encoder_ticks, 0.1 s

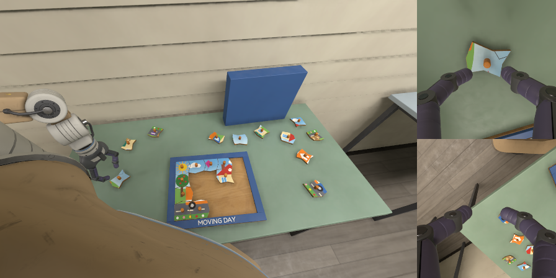R joints 144 40 -125 124 -71 34 77, 321 -289 326, 0 0 -100, 0 100 0, 33, tips 0 -25 146, 0 25 146. L joints 93 106 -121 126 -66 -17 -61, 137 503 72, 0 0 -100, 97 23 0, 34, tips 0 26 146, 0 -25 147. Torso joints 505. Base. Head 31 52. Camera 83 41 628, 53 32 -78, 52 -85 0
3689,2506,630,3455,1239,2430,2923,33,0,-25,146,0,25,146,3109,3259,669,3477,1297,1853,1351,34,0,26,146,0,-25,147,505,0,0,2048,2406,2634

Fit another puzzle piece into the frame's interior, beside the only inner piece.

3689,2506,630,3456,1239,2430,2923,34,0,-25,146,0,25,147,3108,3254,664,3476,1303,1849,1352,27,0,21,146,0,-20,147,505,0,0,2048,2405,2634
